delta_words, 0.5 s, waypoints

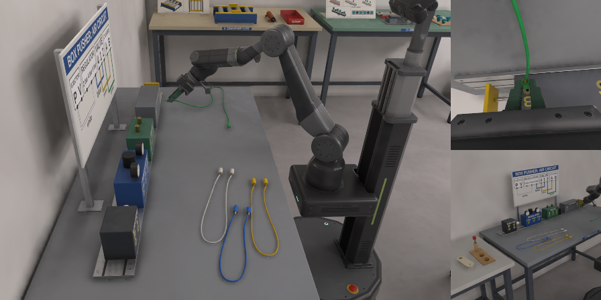R -220 732 1591, -71 70 -5, 7 0 -100, 13. Base. Camera 791, 1 53 85, 100 -3 0

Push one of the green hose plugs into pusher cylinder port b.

R left 23 up 1 near 3 close 13 B500500500
